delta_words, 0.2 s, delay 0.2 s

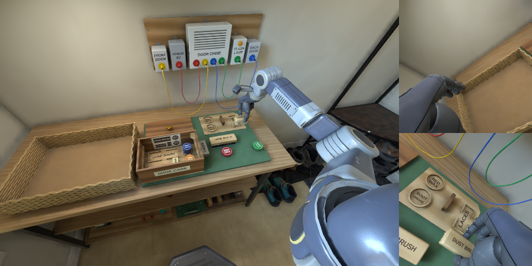R 209 477 561, 5 97 -23, -21 24 95, 15, tips 15 26 124, 15 67 125, 7 43 65, -10 41 58, -21 40 53. L -497 233 224, 0 100 0, 29 0 -96, 96, tips 15 12 123, 21 -106 124, 4 -106 125, -13 -107 122, -28 -104 102. Base. Head -17 46. Camera 607, 0 72 69, 100 0 0

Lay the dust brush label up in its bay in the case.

R left 88 up 19 near 50 tipaway 0 close 14t501511498i502489497m500501498r499502498l500501499 L right 0 B500500500
